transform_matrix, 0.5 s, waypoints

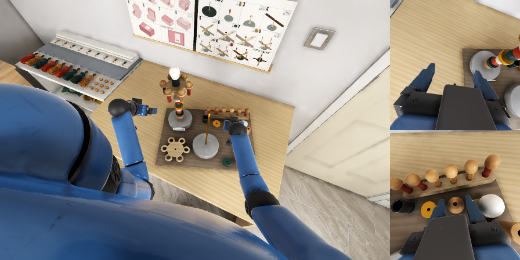R 670 77 47, 66 24 -71, 34 -94 0, 50. L 476 488 167, 63 13 -77, 19 -98 0, 94. Base. Camera 93 30 830, 48 23 -85, 43 -90 0
right matrix: 0.666 0.338 0.665 0.670 0.239 -0.941 0.239 0.077 0.706 -0.001 -0.708 0.047; gripper: 0.050
left matrix: 0.754 0.192 0.629 0.476 0.146 -0.981 0.125 0.488 0.641 -0.003 -0.768 0.167; gripper: 0.094
base: 0.000 0.000 0.000

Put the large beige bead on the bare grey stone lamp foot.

right matrix: 0.666 0.338 0.665 0.670 0.239 -0.941 0.240 0.077 0.707 -0.001 -0.708 0.033; gripper: 0.010
